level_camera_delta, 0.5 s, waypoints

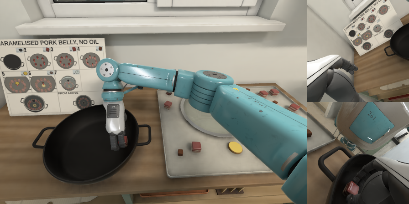R -105 401 266, 0 100 0, 3 0 -100, 30, tips 15 23 124, 21 67 126, 4 69 125. L -414 173 15, 0 100 0, 43 0 -90, 96, tips 15 12 123, 21 -106 124, 4 -106 125. Base. Head -26 42. Camera 437, 0 66 75, 100 0 0

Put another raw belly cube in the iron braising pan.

R572431495505503500509t500497500i500507500m500506500 L500500500 E501500
